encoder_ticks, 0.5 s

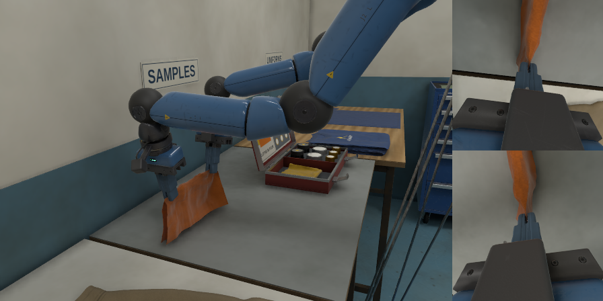R joints -31 47 31 13 -73 -70, 583 144 126, -4 24 -97, 99 13 0, 3. L joints 20 24 72 14 -99 -101, 559 337 127, 3 -24 -97, -99 -13 0, 2. Torso joints 798. Base. Camera 0 891 457, 56 -78 -28, -82 -57 -3
1696,2587,2401,2201,1213,1254,3,2279,2325,2866,2203,919,897,2,798,0,0,2048

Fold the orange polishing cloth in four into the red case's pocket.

1702,2575,2434,2201,1187,1206,1,2278,2277,2946,2209,909,952,2,798,0,0,2048
